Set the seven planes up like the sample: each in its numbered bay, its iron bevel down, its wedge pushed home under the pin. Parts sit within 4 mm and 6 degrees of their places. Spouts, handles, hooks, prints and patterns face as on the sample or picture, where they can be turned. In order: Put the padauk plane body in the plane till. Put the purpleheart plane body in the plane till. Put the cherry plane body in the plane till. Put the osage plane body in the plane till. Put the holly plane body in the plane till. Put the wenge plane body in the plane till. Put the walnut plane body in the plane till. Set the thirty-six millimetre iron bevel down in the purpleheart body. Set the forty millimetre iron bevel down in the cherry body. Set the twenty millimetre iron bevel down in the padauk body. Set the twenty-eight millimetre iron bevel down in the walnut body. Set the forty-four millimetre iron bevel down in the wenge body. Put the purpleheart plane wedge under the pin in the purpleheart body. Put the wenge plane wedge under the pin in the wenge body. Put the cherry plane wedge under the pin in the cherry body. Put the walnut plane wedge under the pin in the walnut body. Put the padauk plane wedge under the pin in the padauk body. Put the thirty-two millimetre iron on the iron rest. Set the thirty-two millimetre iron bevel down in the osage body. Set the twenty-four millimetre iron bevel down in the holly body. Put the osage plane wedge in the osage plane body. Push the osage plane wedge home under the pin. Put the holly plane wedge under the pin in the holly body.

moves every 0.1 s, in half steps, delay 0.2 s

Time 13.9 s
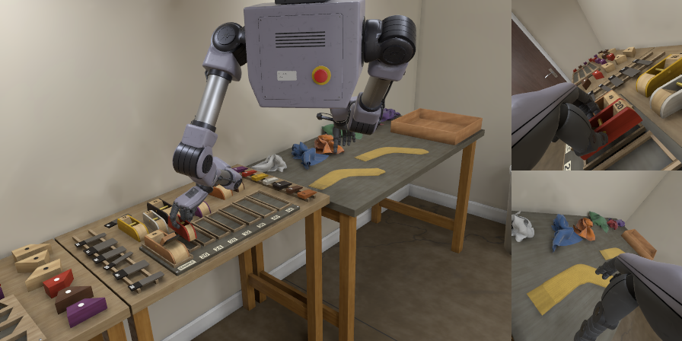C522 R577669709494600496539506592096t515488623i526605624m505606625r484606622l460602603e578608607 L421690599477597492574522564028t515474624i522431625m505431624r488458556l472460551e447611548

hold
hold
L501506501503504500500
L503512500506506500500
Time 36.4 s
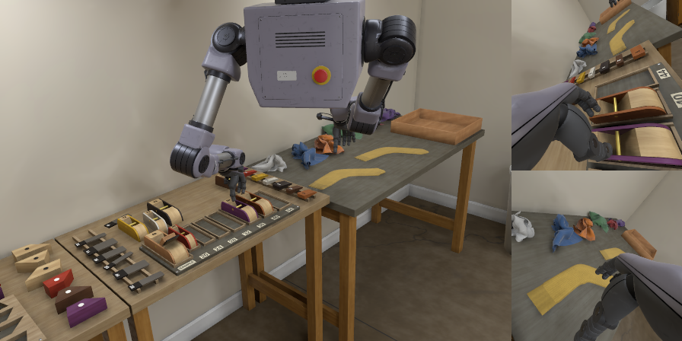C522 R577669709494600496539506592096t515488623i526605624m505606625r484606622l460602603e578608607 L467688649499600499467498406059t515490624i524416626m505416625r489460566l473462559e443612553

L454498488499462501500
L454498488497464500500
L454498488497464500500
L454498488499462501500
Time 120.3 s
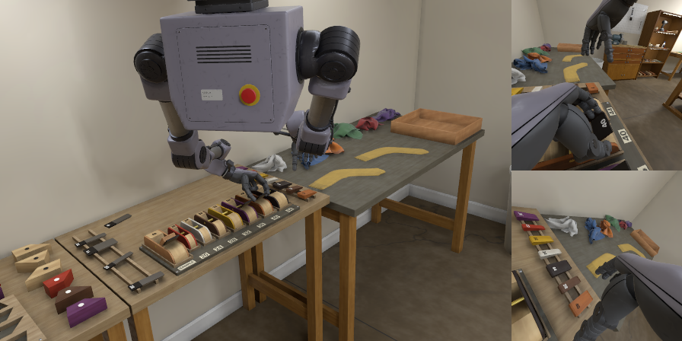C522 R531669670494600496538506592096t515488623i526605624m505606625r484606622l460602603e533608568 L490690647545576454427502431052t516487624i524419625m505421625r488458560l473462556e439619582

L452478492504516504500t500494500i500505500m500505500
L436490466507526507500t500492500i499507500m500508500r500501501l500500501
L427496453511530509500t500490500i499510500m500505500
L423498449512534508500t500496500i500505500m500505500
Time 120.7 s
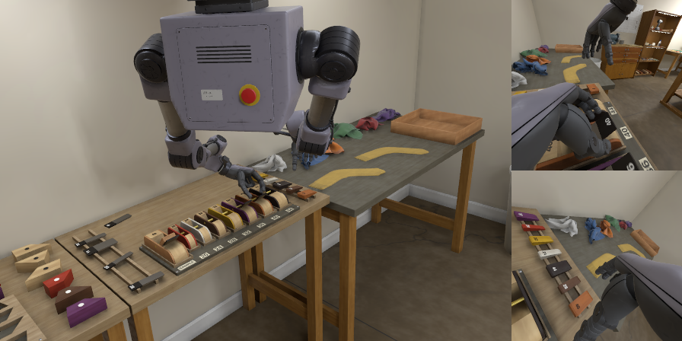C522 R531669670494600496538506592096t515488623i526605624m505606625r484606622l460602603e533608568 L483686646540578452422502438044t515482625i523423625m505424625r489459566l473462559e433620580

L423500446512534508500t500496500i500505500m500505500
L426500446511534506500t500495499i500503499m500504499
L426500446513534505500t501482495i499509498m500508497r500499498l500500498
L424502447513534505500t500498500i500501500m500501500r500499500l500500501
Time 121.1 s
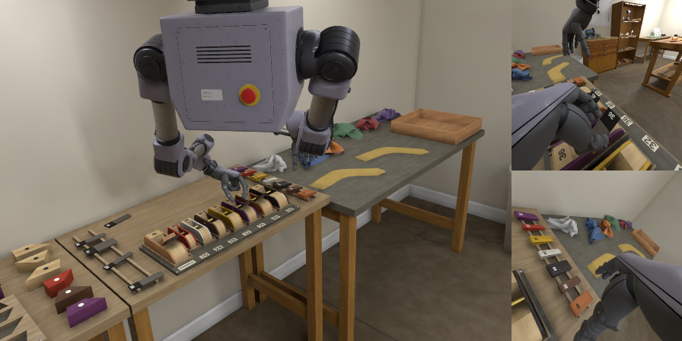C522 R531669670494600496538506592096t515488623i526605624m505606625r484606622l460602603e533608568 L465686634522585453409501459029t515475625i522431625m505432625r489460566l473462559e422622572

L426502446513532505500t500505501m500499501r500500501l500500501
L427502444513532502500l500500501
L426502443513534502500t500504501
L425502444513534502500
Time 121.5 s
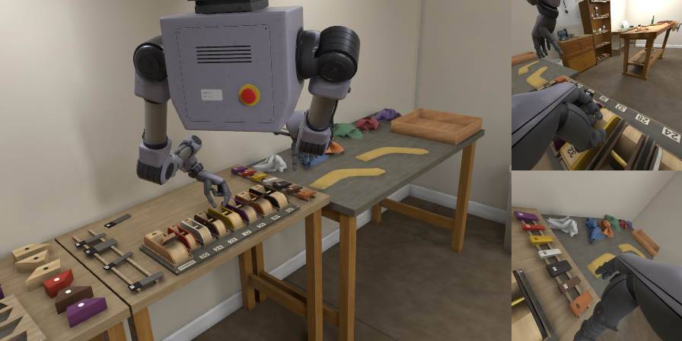C522 R531669670494600496538506592096t515488623i526605624m505606625r484606622l460602603e533608568 L448686623508591459401501483023t515471624i522434625m505434625r489460566l473462560e410622564

L425504444514532501500
L422504441514534501500
L422504441513534499500
L425504444513534496500
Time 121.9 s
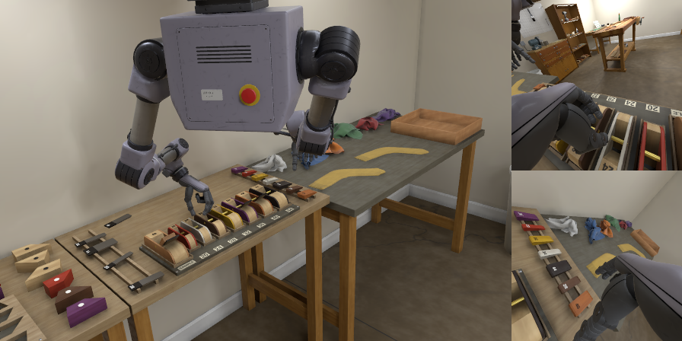C522 R531669670494600496538506592096t515488623i526605624m505606625r484606622l460602603e533608568 L431687611498595468400501509026t515473625i522433625m505433625r489460566l473462560e397618554

L423504443513534496500
L422504441513532496500
L423504443513532493500
L423504443513532493500
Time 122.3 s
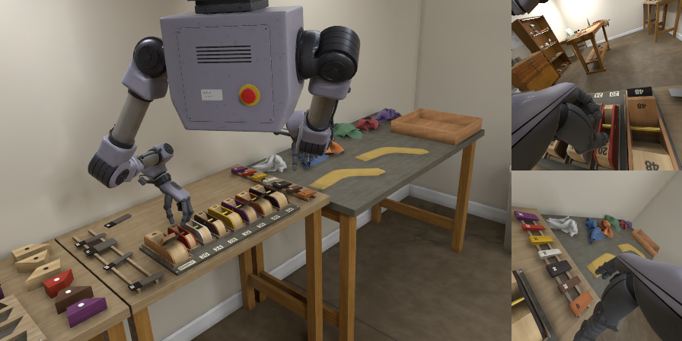C522 R531669670494600496538506592096t515488623i526605624m505606625r484606622l460602603e533608568 L416688600493597478405500532025t515473625i522433625m505433625r489460566l473462560e386613548

L425504444513532493500
L423504443512532492500
L420504443512534492500
L422504444510532493500
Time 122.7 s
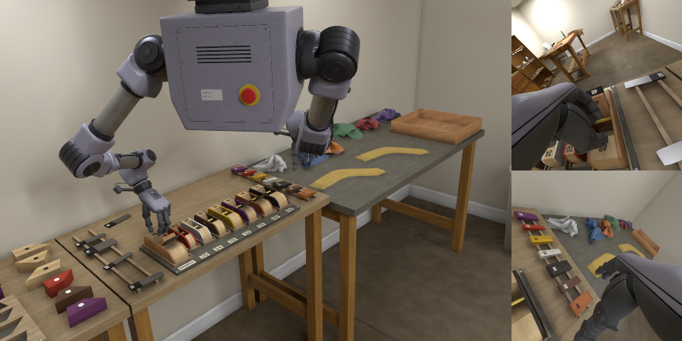C522 R531669670494600496538506592096t515488623i526605624m505606625r484606622l460602603e533608568 L399689588494599490416500554025t515473625i522433625m505433625r489460566l473462560e371600541

L419506441507524493500
L418506440504516496500
L419506441503508497500
L420508443
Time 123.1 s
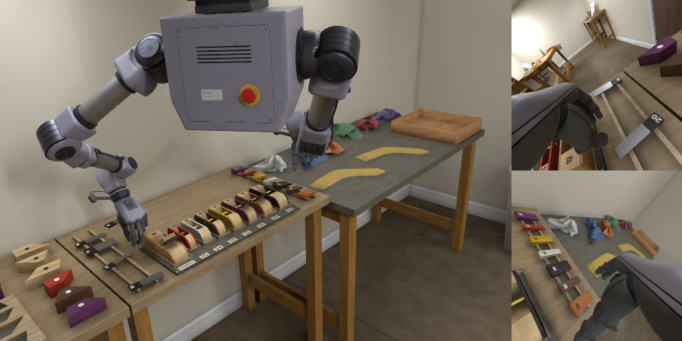C522 R531669670494600496538506592096t515488623i526605624m505606625r484606622l460602603e533608568 L379690574499600499431500572025t515473625i522433625m505433625r489460566l473462560e359583539

L437506458
L459504473
L481502485
hold
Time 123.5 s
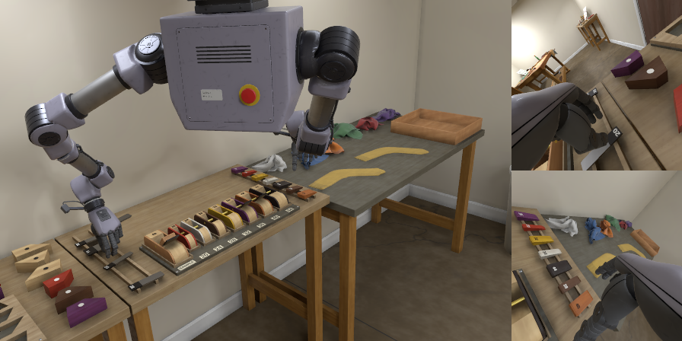C522 R531669670494600496538506592096t515488623i526605624m505606625r484606622l460602603e533608568 L365691564500600500433500574025t515473625i522433625m505433625r489460566l473462560e356577539

hold
hold
hold
hold
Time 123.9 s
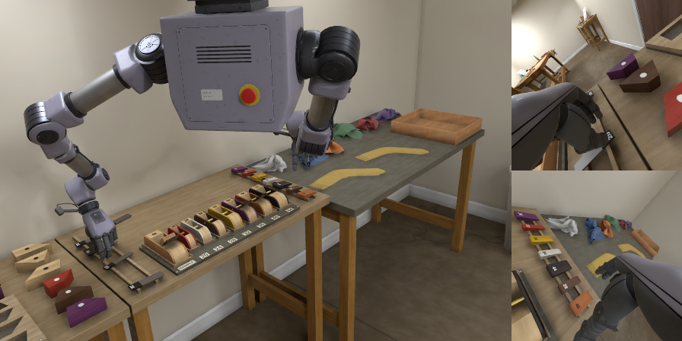C522 R531669670494600496538506592096t515488623i526605624m505606625r484606622l460602603e533608568 L362691562500600500433500574025t515473625i522433625m505433625r489460566l473462560e355576539

L501502501
hold
L501500499
hold
hold
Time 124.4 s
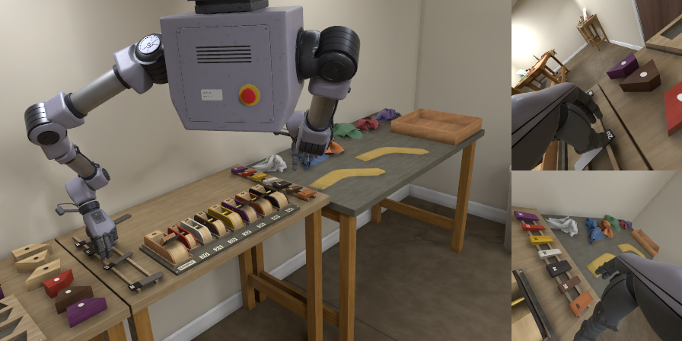C522 R531669670494600496538506592096t515488623i526605624m505606625r484606622l460602603e533608568 L362692562500600500433500574025t515473625i522433625m505433625r489460566l473462560e355577539

L497522500
L497544500
L503548497
L501540499
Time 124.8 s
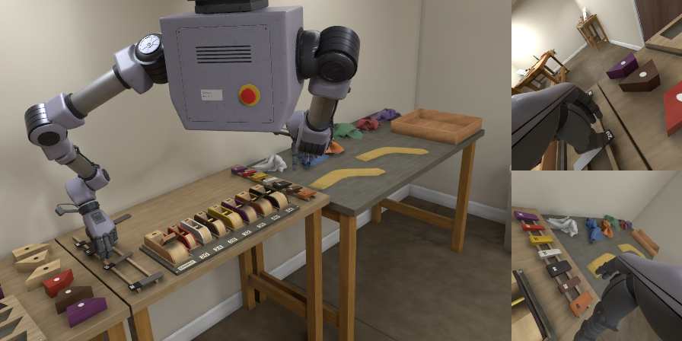C522 R531669670494600496538506592096t515488623i526605624m505606625r484606622l460602603e533608568 L362695562500600500433500574026t515473625i522433625m505433625r489460566l473462560e359583536

L500534500
L500528500500502500500
L500516500
Lt500497500i500501500m500501500
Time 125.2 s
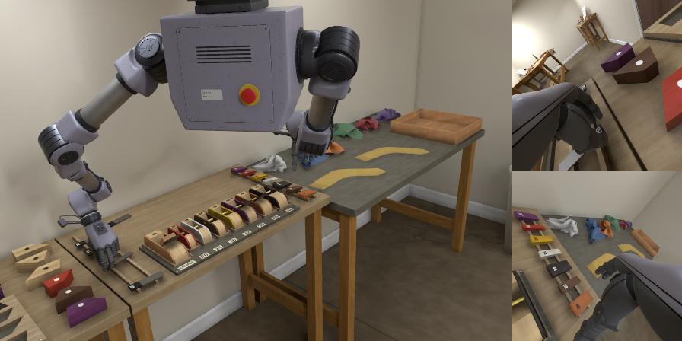C522 R531669670494600496538506592096t515488623i526605624m505606625r484606622l460602603e533608568 L362703562500600500433500574026t515473625i522433625m505433625r489460566l473462560e365592536

Lt500494500i500505500m500505500
hold
Lt500499500i500501500m500501500
Lt501489497i500504499m500504498r500500499l500500499
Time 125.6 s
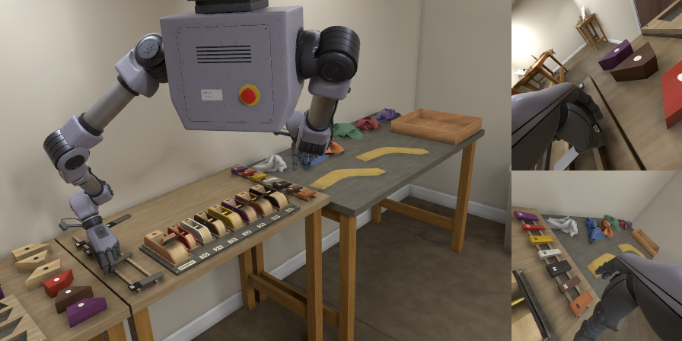C522 R531669670494600496538506592096t515488623i526605624m505606625r484606622l460602603e533608568 L362705562500600500433500574022t515471625i522435625m505435625r489460566l473462560e366594536

Lt502479492i499509497m500509496r500500497l500500497
Lt502474490i499512496m500513495
L493500493t501480492m500514494r500500497l500500497
L488500487t500484494i500504499m500517493r500500497l500500498
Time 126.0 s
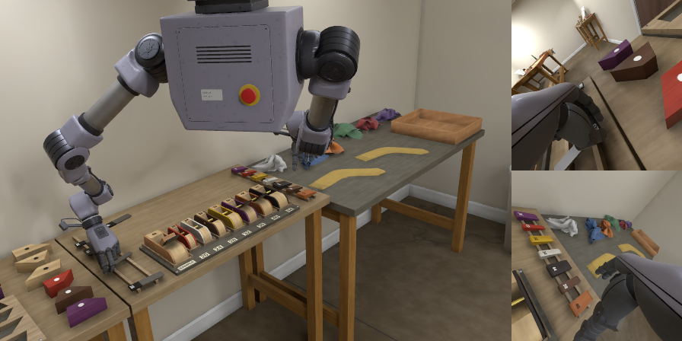C522 R531669670494600496538506592096t515488623i526605624m505606625r484606622l460602603e533608568 L362705562500600500433500574011t516464623i522441624m505436625r489460565l473462558e366594536

L487500482t500486495i500501500m500513495r500500497l500500498
L488500484t500489496i500499500m500512495r500500497l500500498
L491500487t499493497i500497501m500510496r500499497l500499498
L495500491t498497499i500495502m500508497l500499498
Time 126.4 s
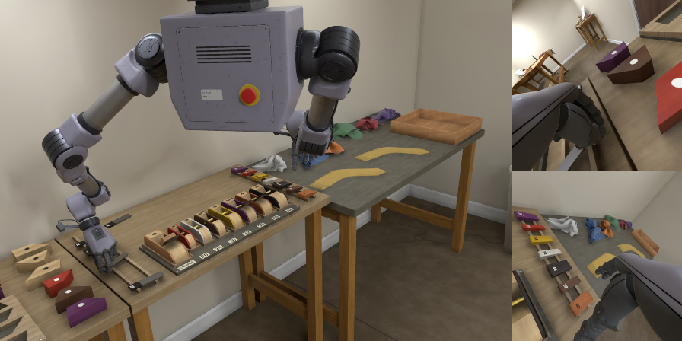C522 R531669670494600496538506592096t515488623i526605624m505606625r484606622l460602603e533608568 L360705559500600500433500574006t516462623i521447623m505435626r489460561l473462555e366593535

Lt498498499m500507497r500499497l500499498
L500500500500498500500t499498499i500498500m500505498r500500498
L500500500500494500500t500498500i500502499m500501500r500500501l500500501
L500500500500492500500t501498500m500499501
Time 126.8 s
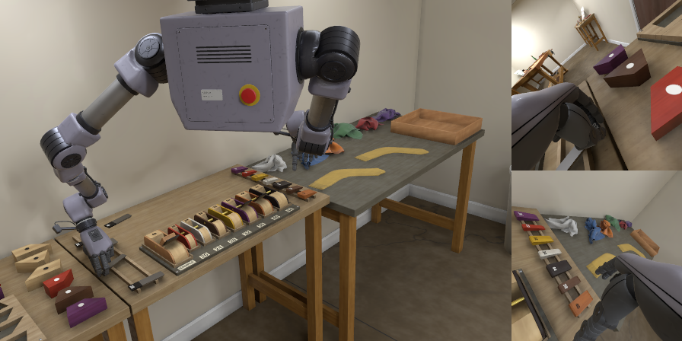C522 R531669670494600496538506592096t515488623i526605624m505606625r484606622l460602603e533608568 L359705557500600500433500574011t516464623i521442624m505436625r488459558l473461553e365592535

L500500497500488500500t501499499m500499500
L499500496500484500500i500499500m500499500
L499500496500484500500t500500499m500499499
L500500497500482500500t500503500i500496500m500497500
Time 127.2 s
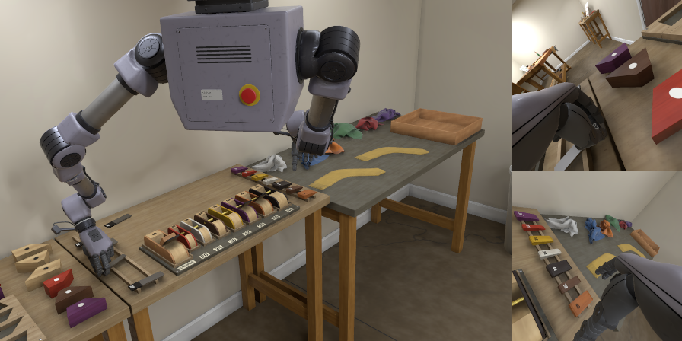C522 R531669670494600496538506592096t515488623i526605624m505606625r484606622l460602603e533608568 L359705557500600500429500570012t516465624i521444623m505434626r488459559l473461553e365592535

L503500500500486500500t500509501i501492501m500493500r500501502l500501502
L503500503500490500500t499510501i501490502m500494500r500501504l500501504
L507500510i501492502m500498500r500501505l500501504
L509498516i500495501m500502500r500500505l500500503
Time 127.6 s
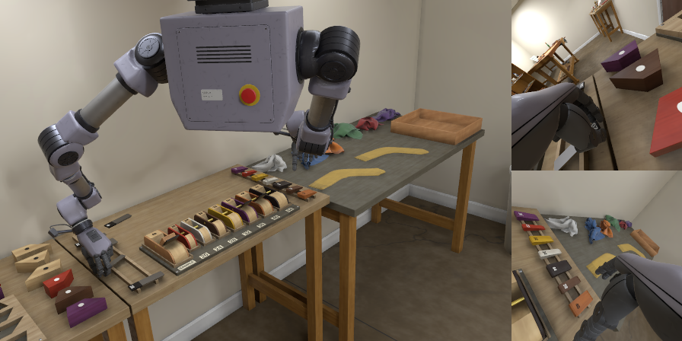C522 R531669670494600496538506592096t515488623i526605624m505606625r484606622l460602603e533608568 L359705557500600500421500561019t516468623i522439624m505430626r488459559l473462554e364590535

L512500519i500497500l500500502
L512500519
L508500512l500500501
Lt500501500
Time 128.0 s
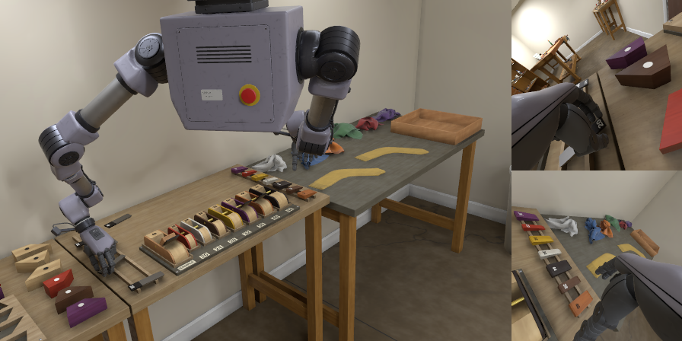C522 R531669670494600496538506592096t515488623i526605624m505606625r484606622l460602603e533608568 L361705560500600500419500559031t515476624i522431625m505429626r489460565l473462558e364591536

hold
Lt500499500i500501500m500503499
Lt500496500i500504500m500506499
Li500504500
Lt500497500i500505500m500505500
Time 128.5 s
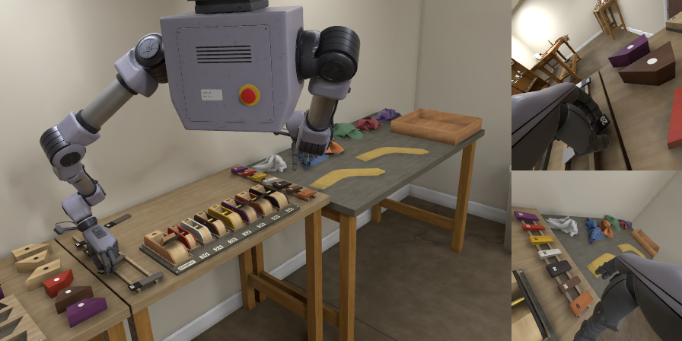C522 R531669670494600496538506592096t515488623i526605624m505606625r484606622l460602603e533608568 L362705561500600500419500559030t515476624i523430625m505431625r489460566l473462559e364592536

Lt500497500i500505500m500504500
Lt500497500i500505500m500504500
Lt500497500i500505500m500504500
Lt500501500i500503500m500504500
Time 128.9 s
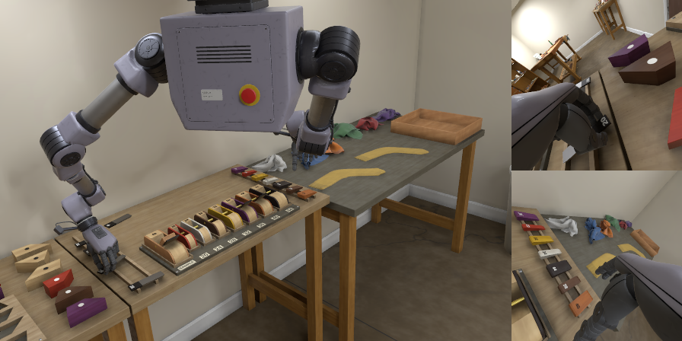C522 R531669670494600496538506592096t515488623i526605624m505606625r484606622l460602603e533608568 L362705561500600500419500559020t515472624i522436625m505438625r489460566l473462559e364592536

Lt500492498i500504499m500503499
Lt503471489i499514495m500512494r500500498l500500498
Lt506454476i498522490m500520489r500500497
Lt507452471i498526487m500523486l500500497
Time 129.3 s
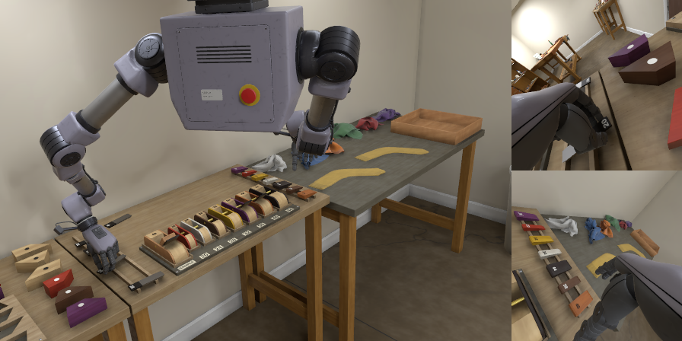C522 R531669670494600496538506592096t515488623i526605624m505606625r484606622l460602603e533608568 L362705561500600500419500559016t515471624i522439625m505440625r489460566l473462559e364592536

Lt508452470i498528486m500525485r500500497
Lt508452471r500500497l500500498
Ll500500498
Lr500499497l500500498
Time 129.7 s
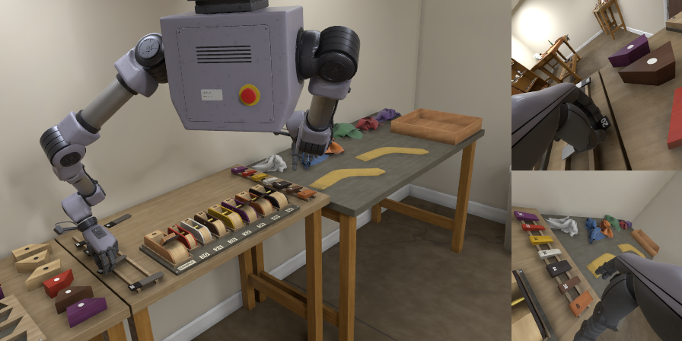C522 R531669670494600496538506592096t515488623i526605624m505606625r484606622l460602603e533608568 L362705561500600500419500559013t514468623i522440625m505440625r489460562l473462556e364592536

hold
L500496500t510452470i498527487r500499497l500499498
L500480500499498501500
L504462502498496504500
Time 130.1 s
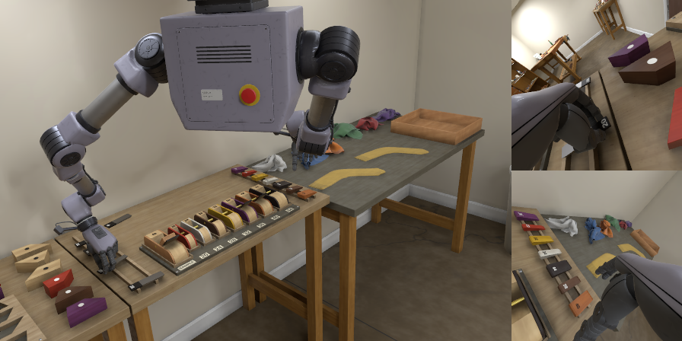C522 R531669670494600496538506592096t515488623i526605624m505606625r484606622l460602603e533608568 L362705561500600500419500559013t513468624i522440625m505440625r488459558l473462554e364591536

L520450507495488510500r500499499l500499498
L539446510491478514500
L555448515488472516500
L563456518487472515500
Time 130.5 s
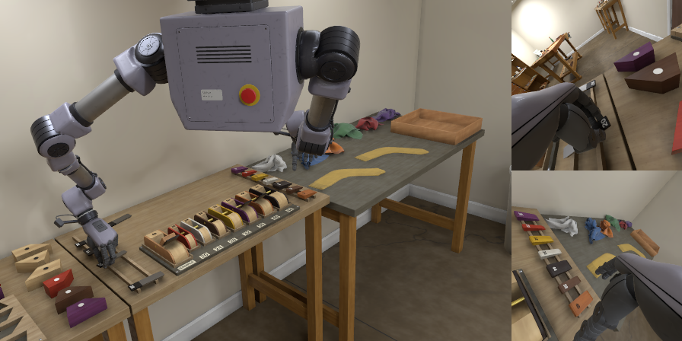C522 R531669670494600496538506592096t515488623i526605624m505606625r484606622l460602603e533608568 L365696562494600497416497553013t513468623i522440625m505440625r488458556l473461552e356578537

L569458519485472514500
L570460520484470515500
L568466521484470515500
L570468520485472514500
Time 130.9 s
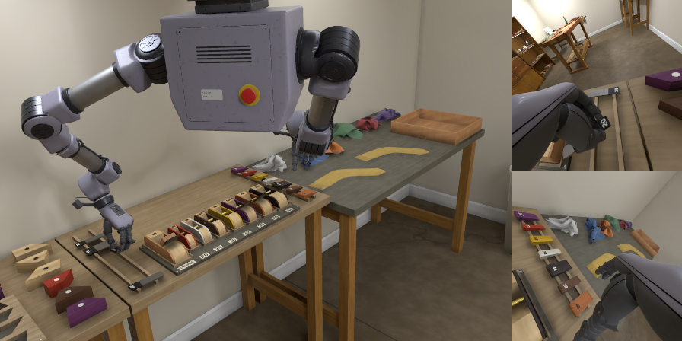C522 R531669670494600496538506592096t515488623i526605624m505606625r484606622l460602603e533608568 L377687565485598486408492538013t513468623i522440625m505440625r488457556l472461551e353572540

L570470520484472512500
L570470523481470512500
L570474523480470510500
L570476523481472509500t511452470l500499500
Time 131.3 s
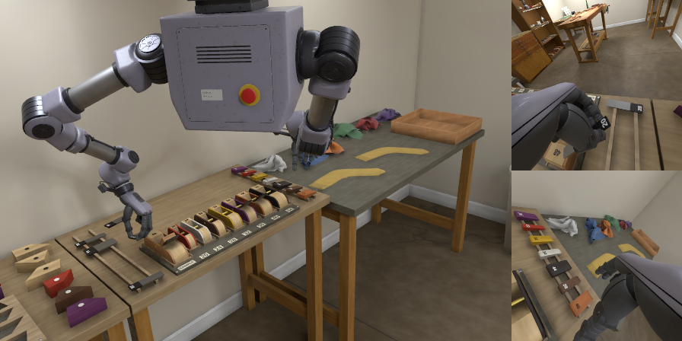C522 R531669670494600496538506592096t515488623i526605624m505606625r484606622l460602603e533608568 L394679569479592468403484516013t513468623i522440625m505440625r488457556l472461551e355576539

L571476522481472509500
L571478524480472508500
L571482524478472506500
L574486524478470506500
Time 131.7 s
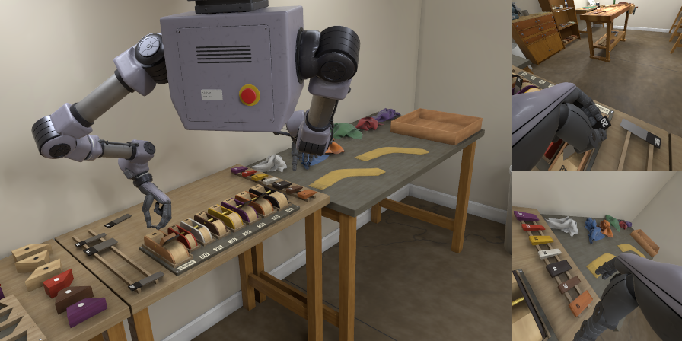C522 R531669670494600496538506592096t515488623i526605624m505606625r484606622l460602603e533608568 L407673573481586452402478500013t515468624i522440625m505441625r488457556l472460551e361587536

L574492524477470505500
L572498526479472503500
L565512524480474502500
L554524521482476501500
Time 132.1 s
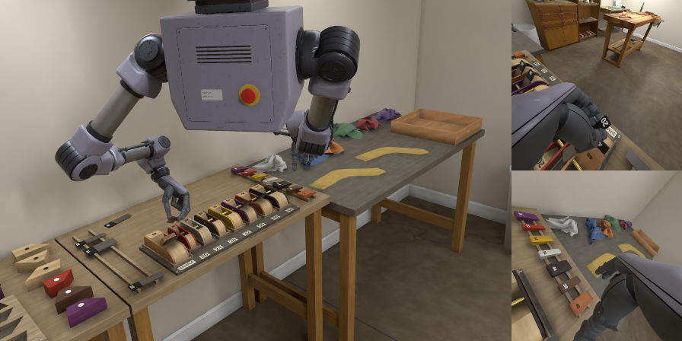C522 R531669670494600496538506592096t515488623i526605624m505606625r484606622l460602603e533608568 L424670577490576436406472482013t516468624i522440625m505441625r488457556l472460551e375603535

L533528516486480499500
L512526510492486500500
L500516503496494501500
hold
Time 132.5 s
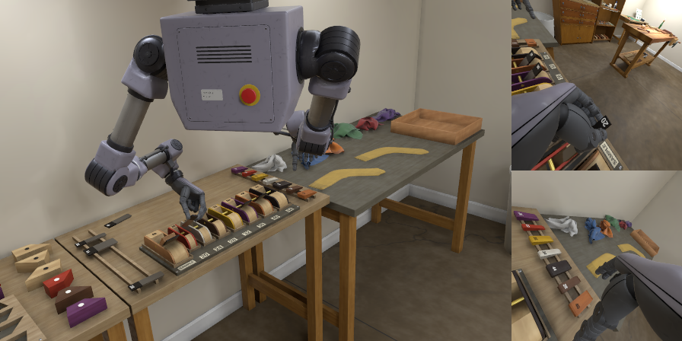C522 R531669670494600496538506592096t515488623i526605624m505606625r484606622l460602603e533608568 L436675582503565424410468469013t516468624i522440625m505441625r488457556l472460551e391615538

L500500500
hold
hold
hold
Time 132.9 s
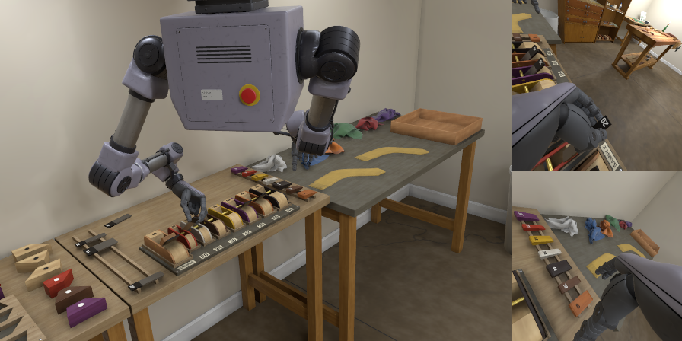C522 R531669670494600496538506592096t515488623i526605624m505606625r484606622l460602603e533608568 L436676582504564423411467468013t516468624i522440625m505441625r488457556l472460551e391616538

L496504504500502494500
L494510508499502490500
L493514510499502493500
L495516507
L500510506
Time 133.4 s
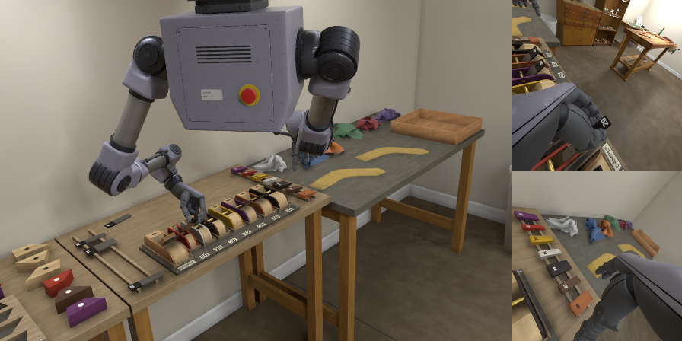C522 R531669670494600496538506592096t515488623i526605624m505606625r484606622l460602603e533608568 L435678583506564423409471470013t516468624i522440625m505441625r488457556l472460551e391616540

L504504507501498499500
L497506506509488492500
L490512504516478485500
L480520505518474481500
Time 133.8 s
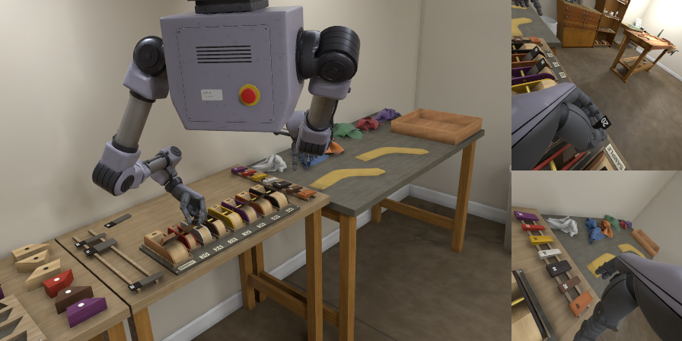C522 R531669670494600496538506592096t515488623i526605624m505606625r484606622l460602603e533608568 L436680584510565425409475466013t516468624i522439625m505441625r488457556l472460551e390615540

L478526509519472480500t507452470i498528486
L477528510519472480500
L476528509518474481500
L480524508516476485500
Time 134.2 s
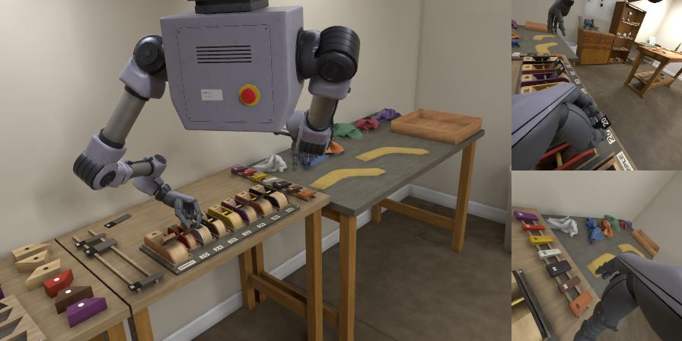C522 R531669670494600496538506592096t515488623i526605624m505606625r484606622l460602603e533608568 L433684586531571437415492448013t516468624i522440625m505441625r488457556l472460551e382610538

L486516508513482488500
L490512507507490493500
L494510505
hold
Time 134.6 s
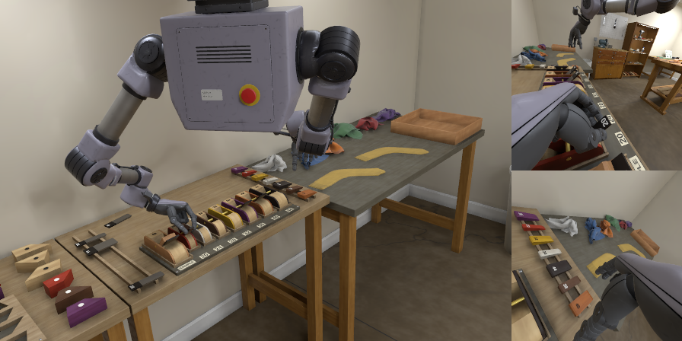C522 R531669670494600496538506592096t515488623i526605624m505606625r484606622l460602603e533608568 L429689589548573451423507436013t516468624i522440625m505441625r488457556l472460551e378606537

hold
hold
L500500500t503473489i499515494m500513493
Lt500499500i500501500m500501500
Lt500501500i500499500m500499500
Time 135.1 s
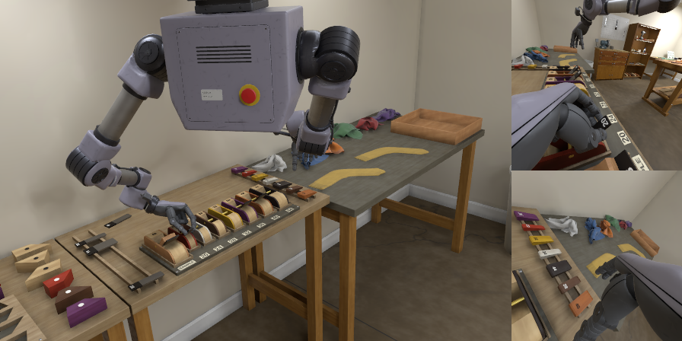C522 R531669670494600496538506592096t515488623i526605624m505606625r484606622l460602603e533608568 L429690589548573451424507435013t516468624i522440625m505441625r488457556l472460551e378606537

hold
Lt500499499i500499499m500499499
Lt500500499i500499500
Lt501503500i500495500m500496500
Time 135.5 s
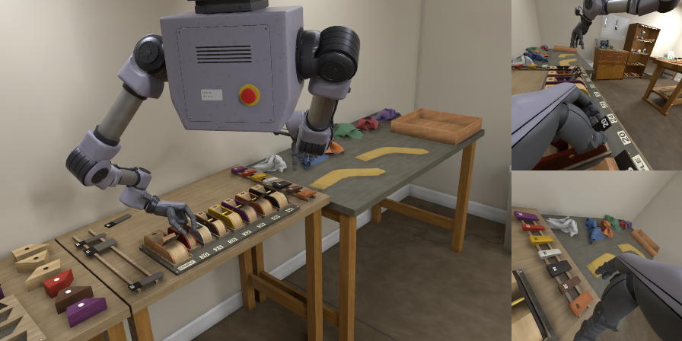C522 R531669670494600496538506592096t515488623i526605624m505606625r484606622l460602603e533608568 L429690589548573451424507435018t515471624i522438626m505439625r488457556l472460551e378606538

Lt500505500i501493500m500492500r500502505l500501504
Lt500503501i500496500m500494501r500503506l501503505
Lr500502507l501502506
L496492504t500499500r500500505l500501504
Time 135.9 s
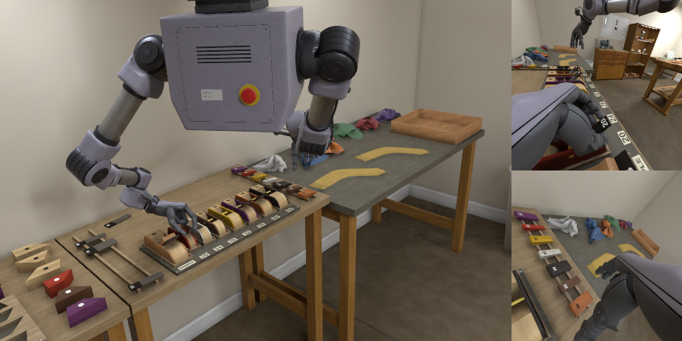C522 R531669670494600496538506592096t515488623i526605624m505606625r484606622l460602603e533608568 L429690589548573451424507435027t515475624i522432625m505433625r488459559l472461553e378606537

L487478512500502500500t500499500l500500503
L481468515503510503500r500500502l500500502
L481460506508522506500
L481460491510530507500t500503500i500496500m500497500
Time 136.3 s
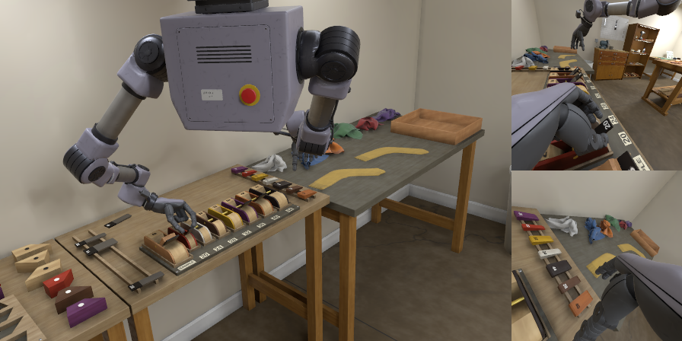C522 R531669670494600496538506592096t515488623i526605624m505606625r484606622l460602603e533608568 L427687591547573451423507437028t515475624i522432625m505432626r489460565l473462558e376605538

L476468476511534509500t500505500i500495500m500495500
L475476466512534508500
L472482461513534505500
L472490458513534505500
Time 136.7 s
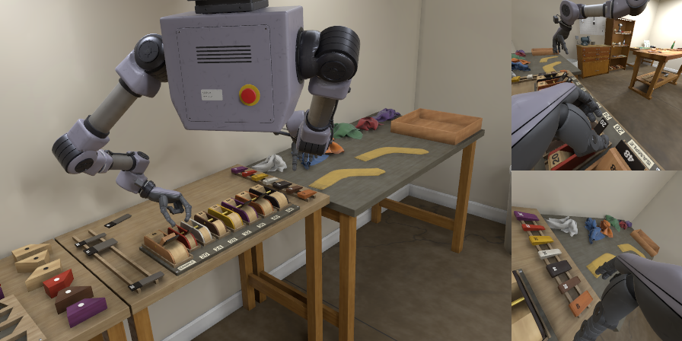C522 R531669670494600496538506592096t515488623i526605624m505606625r484606622l460602603e533608568 L422679588531580448410506457035t515478624i523428625m505428626r489460566l473462559e369598541

L475494458513534505500
L475498455513534505500
L475500455514534503500
L475502452515534502500
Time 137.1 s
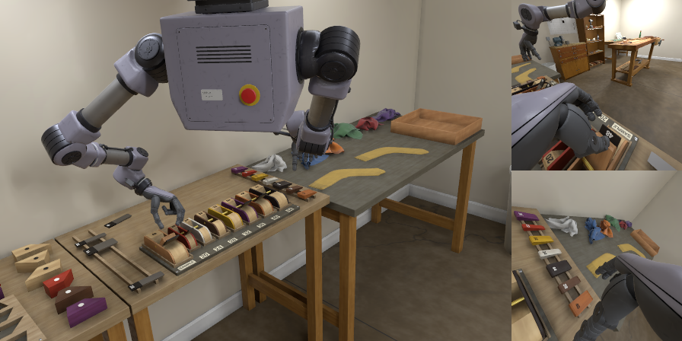C522 R531669670494600496538506592096t515488623i526605624m505606625r484606622l460602603e533608568 L415678579514586451402506482037t515479624i523427625m505427626r489460566l473462559e364591539

L477502454514534501500
L477504454514534501500
L477506454514534501500
L477508454513534499500
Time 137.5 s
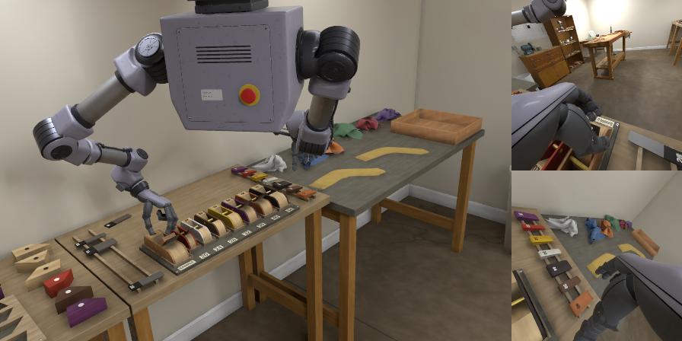C522 R531669670494600496538506592096t515488623i526605624m505606625r484606622l460602603e533608568 L409678569501591459400505508038t515479624i523427625m505427626r489460566l473462559e361586536

L475510452514534498500
L477510454514532498500
L477510454513534496500
L477512454514534495500
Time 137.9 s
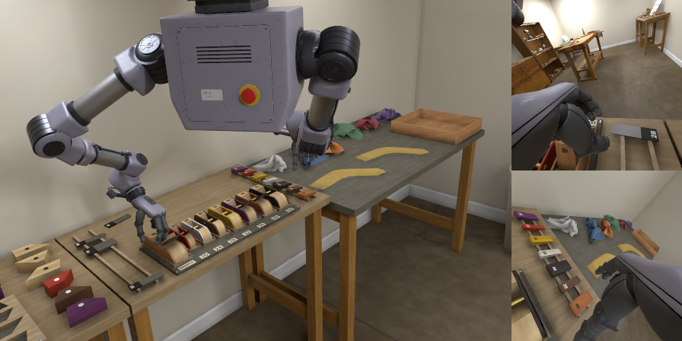C522 R531669670494600496538506592096t515488623i526605624m505606625r484606622l460602603e533608568 L403680559493595470406503534038t515479624i523427625m505427626r489460566l473462559e359582531

L477514454513534493500
L474514454513534493500
L475516455513534493500
L477518454512534492500
